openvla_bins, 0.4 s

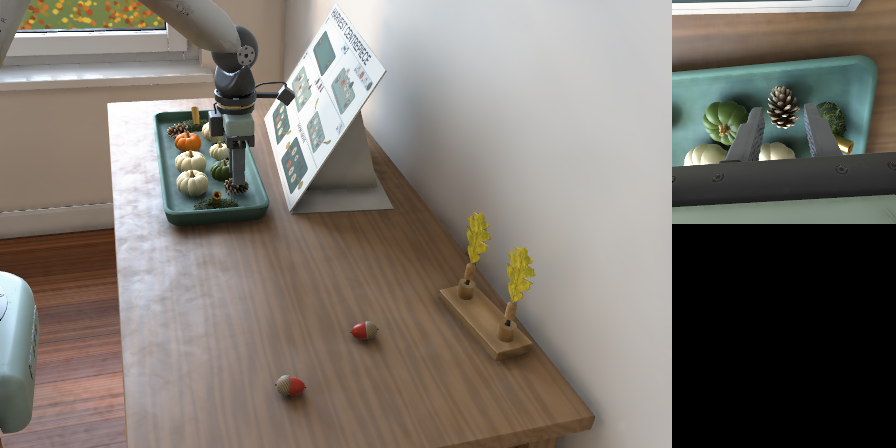R -178 -94 1246, -6 85 52, 26 52 -81, 38. Camera 635, 6 -85 -52

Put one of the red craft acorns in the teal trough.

159 134 74 127 133 132 109
